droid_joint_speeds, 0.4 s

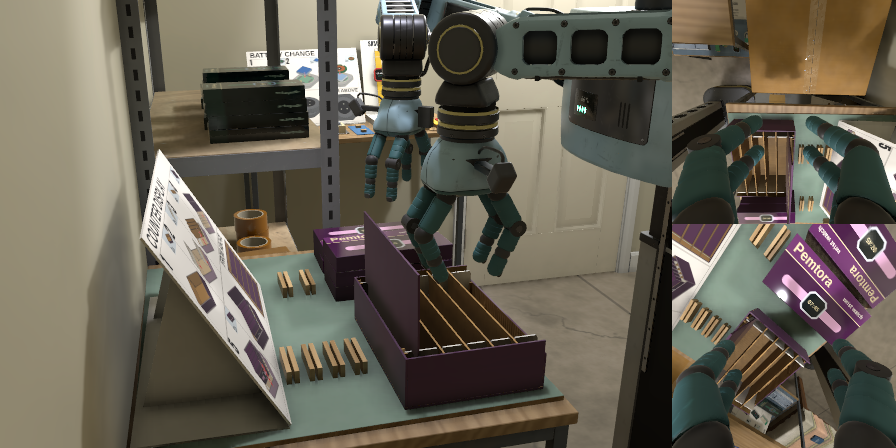R joints 111 37 -105 114 -76 81 32, 410 -93 225, 1 2 -100, -74 -67 -2, 102, tips 19 -59 132, 19 59 132, -19 58 132, -19 -57 132. L joints 117 59 -112 105 -76 88 42, 465 271 244, 0 0 -100, 100 -1 0, 44, tips 19 30 131, 19 -30 131, -19 -30 131, -19 30 131. Torso joints 737. Base. Camera 749 890 525, -22 -92 -34, -97 24 -2

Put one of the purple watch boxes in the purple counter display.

[-0.19, 0.64, -0.28, 0.60, -0.52, -0.13, -1.46, 0.00, 0.000, 0.000, 0.000, 0.000, 0.000, 0.000, 0.000, -0.003, 0.000, 0.000, 0.000, 0.000, 0.00, 0.00, 0.00, 0.00, 0.00, 0.00, 0.00, 0.60, 0.000, 0.000, 0.000, 0.000, 0.000, 0.000, 0.000, 0.000, 0.000, 0.000, 0.000, 0.000, 0.001, 0.000, 0.000, 0.000]
